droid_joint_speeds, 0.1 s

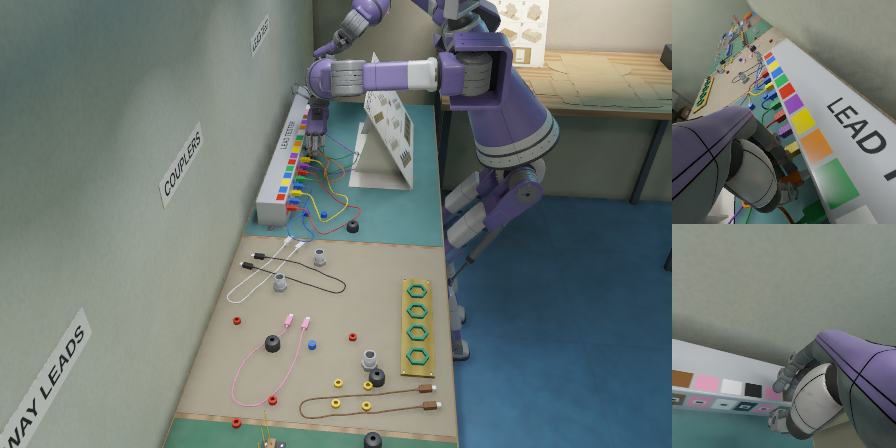R joints 142 56 -124 125 56 -75 99, 497 -234 176, 0 -1 -100, 91 -41 1, 20, tips 15 29 125, 24 65 125, 6 64 125, -10 40 66. L joints 114 5 -113 77 83 -104 166, 500 59 56, 1 2 -100, 5 -100 -2, 8, tips 14 -34 124, 23 -56 125, 6 -57 125, -10 -43 56. Torso joints 423. Base. Camera 258 1618 966, 9 -79 -60, -99 -11 -1

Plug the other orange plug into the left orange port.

[0.00, 0.00, 0.00, 0.00, 0.00, 0.00, 0.00, 0.79, 0.000, 0.000, 0.000, 0.000, 0.000, 0.000, 0.000, 0.000, 0.000, 0.000, 0.000, 0.000, -0.02, -0.01, 0.05, -0.15, 0.06, -0.01, -0.04, 1.00, 0.000, 0.000, 0.000, 0.000, 0.000, 0.000, 0.000, 0.000, 0.000, 0.000, 0.000, 0.000, 0.000, 0.000, 0.000, 0.00]
